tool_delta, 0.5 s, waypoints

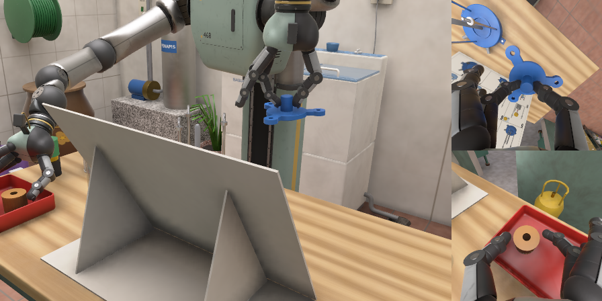R -418 390 779, -6 57 -82, -99 -12 -1, 53, tips 0 -36 145, 23 99 132, 0 35 146, -23 98 133. L 112 180 742, 1 100 1, 99 -1 -11, 15, tips 0 18 144, 23 -77 145, 0 -15 146, -23 -81 144. Camera 438, 1 35 94, 100 -2 0

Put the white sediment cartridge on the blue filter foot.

R523503482500500500502t500498500i500504497m500502500r500505496 L500500500500500500485t500482492i500500500m500531483r500500500
